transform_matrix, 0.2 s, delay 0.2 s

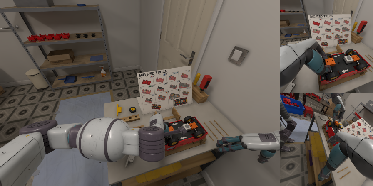R 406 -452 118, 0 0 -100, 34 94 0, 119, tips 18 -19 150, 31 140 150, 6 143 153. L 507 -128 143, 15 -51 -85, -96 -29 0, 15, tips 21 -33 153, 23 -82 154, 9 -55 82. Base. Camera 194 1 663, 76 2 -66, 2 -100 0
right matrix: -0.941 0.339 -0.001 0.406 0.339 0.941 -0.001 -0.452 0.001 -0.002 -1.000 0.118; gripper: 0.119; thumb: 0.018 -0.019 0.150; index: 0.031 0.140 0.150; middle: 0.006 0.143 0.153
left matrix: 0.245 -0.957 0.152 0.507 -0.810 -0.289 -0.510 -0.128 0.532 0.002 -0.847 0.143; gripper: 0.015; thumb: 0.021 -0.033 0.153; index: 0.023 -0.082 0.154; middle: 0.009 -0.055 0.082
base: 0.000 0.000 0.000

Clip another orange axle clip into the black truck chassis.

right matrix: -0.941 0.339 -0.001 0.406 0.339 0.941 -0.002 -0.452 0.000 -0.002 -1.000 0.118; index: 0.031 0.141 0.149
left matrix: 0.253 -0.955 0.155 0.507 -0.798 -0.297 -0.524 -0.127 0.547 0.009 -0.837 0.133; gripper: 0.000; thumb: 0.022 -0.037 0.152; index: 0.024 -0.078 0.153; middle: 0.009 -0.055 0.083
